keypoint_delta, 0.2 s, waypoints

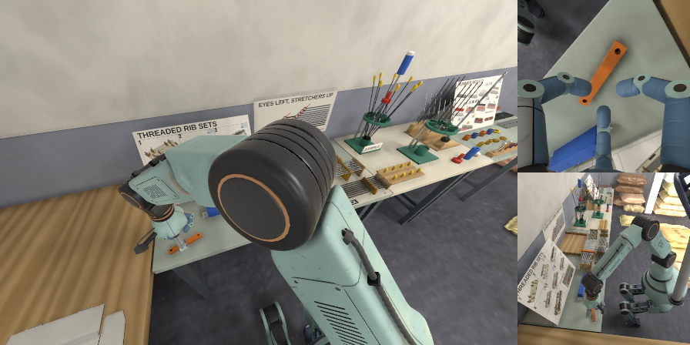R -254 551 250, 0 100 0, -57 0 82, 32, tips 0 -24 133, 20 12 132, -21 12 132. Base. Head -18 45. Camera 586, 0 71 71, 100 0 0

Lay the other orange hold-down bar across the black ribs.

R501504500498500500497500500t500499500i501500500m500500500 B500499501 E500500
